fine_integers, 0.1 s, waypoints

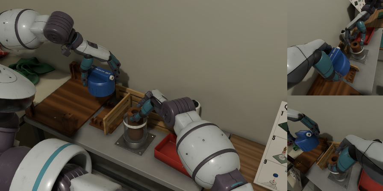R 557 -224 153, -6 71 -71, 100 8 0, 28, tips 21 24 153, 22 93 155, 9 53 86. L 597 -59 230, 0 0 -100, -66 75 0, 93, tips 22 -3 154, 30 -119 155, 6 -115 155. Camera -311 -594 983, 73 29 -62, 37 -93 0
55705,-22400,15315,-16746,-18204,-6955,2842,2146,2444,15315,2150,9321,15454,870,5332,8594,59664,-5911,22990,-11055,29381,-53,9339,2186,-340,15359,2995,-11925,15541,577,-11514,15506

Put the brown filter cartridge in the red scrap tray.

55647,-22422,20272,-16746,-18201,-6938,1400,2264,4402,14913,2381,7420,15147,870,5336,8136,59636,-5978,23016,-11085,29301,-114,7876,2457,-4149,15051,2876,-10267,15751,601,-10171,15341
